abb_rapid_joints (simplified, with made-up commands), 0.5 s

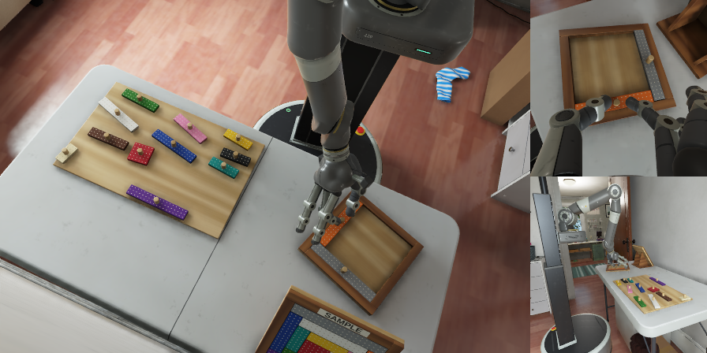R joints 31 62 16 136 -23 -42 58, 462 51 64, 43 40 -81, 74 -66 7, 23, tips 0 -24 176, 30 113 166, 0 22 178, -30 114 165. Torso joints 868. Camera 880 -147 1015, -43 -2 -90, -26 96 10
MoveAbsJ [30.8,61.7,15.6,135.8,-23.5,-42.2,57.8], v10, fine, tool0;
g_MoveTo 22.9;
Set_thumb [0.0,-23.9,175.8];
Set_index [30.3,113.4,165.7];
Set_middle [0.0,22.3,178.4];
Set_ring [-30.3,114.5,165.4];
Set_torso [868.3];

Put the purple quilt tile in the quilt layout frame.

MoveAbsJ [42.9,52.8,16.8,137.2,-32.7,-35.1,65.5], v300, fine, tool0;
g_MoveTo 24.4;
Set_thumb [0.0,-25.0,175.8];
Set_index [30.3,123.8,157.3];
Set_middle [0.0,23.2,178.4];
Set_ring [-30.3,124.4,157.5];
